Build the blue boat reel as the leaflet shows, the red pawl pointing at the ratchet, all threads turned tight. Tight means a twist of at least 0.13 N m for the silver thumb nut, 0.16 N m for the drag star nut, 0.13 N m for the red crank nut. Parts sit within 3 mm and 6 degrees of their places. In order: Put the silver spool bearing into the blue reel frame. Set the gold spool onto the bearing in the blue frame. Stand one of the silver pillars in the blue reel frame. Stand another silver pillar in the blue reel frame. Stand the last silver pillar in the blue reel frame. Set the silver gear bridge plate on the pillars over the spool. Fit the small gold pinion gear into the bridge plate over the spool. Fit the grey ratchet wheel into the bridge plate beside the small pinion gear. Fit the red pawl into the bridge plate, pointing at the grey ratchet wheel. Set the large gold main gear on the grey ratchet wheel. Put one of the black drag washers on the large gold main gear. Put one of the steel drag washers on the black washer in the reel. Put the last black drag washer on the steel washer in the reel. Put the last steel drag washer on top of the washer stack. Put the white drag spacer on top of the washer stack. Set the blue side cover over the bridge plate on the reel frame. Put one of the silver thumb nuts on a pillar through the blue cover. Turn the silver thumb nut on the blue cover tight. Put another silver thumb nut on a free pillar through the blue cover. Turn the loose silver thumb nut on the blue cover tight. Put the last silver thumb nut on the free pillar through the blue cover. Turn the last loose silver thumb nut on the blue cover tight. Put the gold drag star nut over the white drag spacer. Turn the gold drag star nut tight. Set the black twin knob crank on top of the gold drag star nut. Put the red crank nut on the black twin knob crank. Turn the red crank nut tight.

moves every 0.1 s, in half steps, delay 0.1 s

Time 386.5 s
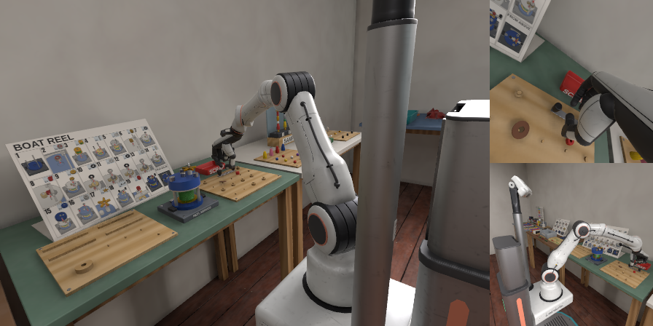C517 R470599548497600502429496570007t525545654i526585656m509562604r486557593l470556584e534510434

Rr500500501
hold
hold
R503514495500502500500
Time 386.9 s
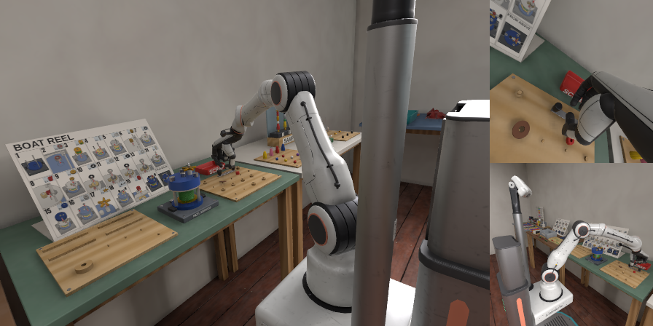C517 R470599548497600502429496570007t524546654i525588657m509562606r486557594l470555585e534510433

R504530493500504500500
R505534494500504500500
R503528497
R501516498
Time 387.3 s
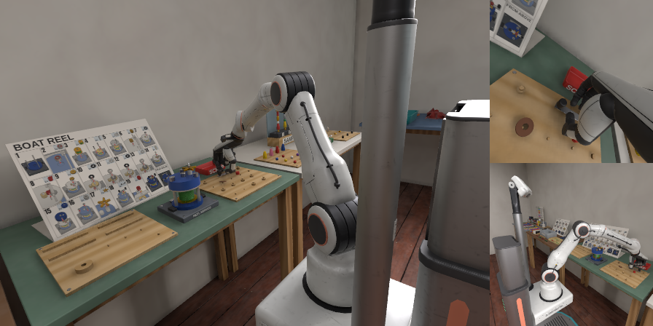C517 R471606548497600502431496572007t524546654i525588657m509562606r486557594l470555585e534511434

hold
hold
Rt500503500i500497500
Rt500505500i500495500
Ri500495500
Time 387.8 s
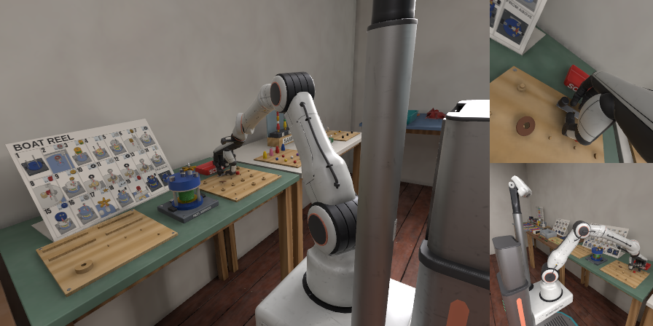C517 R471607547497600502431496572005t524548654i525586657m509562606r486557594l470555585e534511434

Rt500503500i501495500
Rt500499500i500498499
Rt501503498i501495497m500500497r500500497l501500498
Rt501506496i501493495m500499495r500500496l501501496
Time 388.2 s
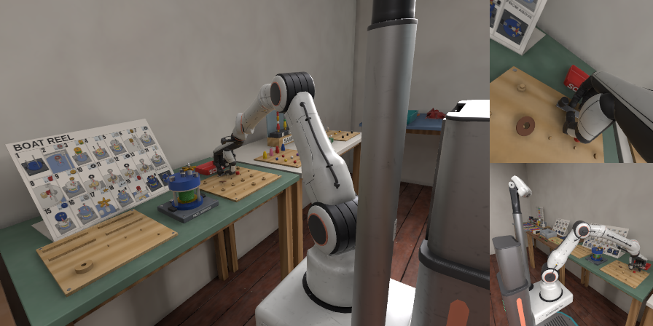C517 R471607548497600502431496572002t524549655i526583657m509562606r486557594l470555585e534511434

Rt501508496i501492496r500500496
Rt501510496m500500495r500500496l501501496
Rm500500495r500500496l501501497
Rm500500496r500500496l501501497
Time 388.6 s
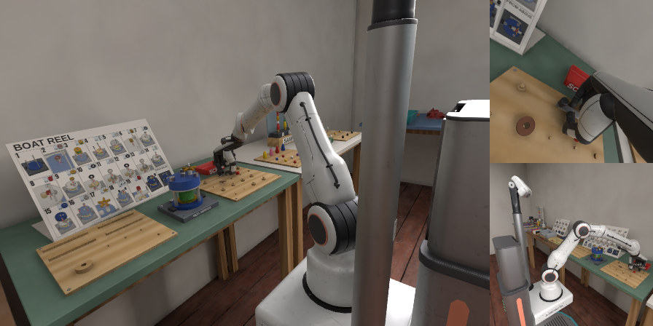C517 R471607547497600502431496572002t524549654i526582657m509561599r486557589l470557579e534511434

Ri502491496m500500496r500501496l500501497
Rm500500496r500501496l500500497
R499496498m500500496r500501496l500501497
R499484498m500501496r499501496l500501497
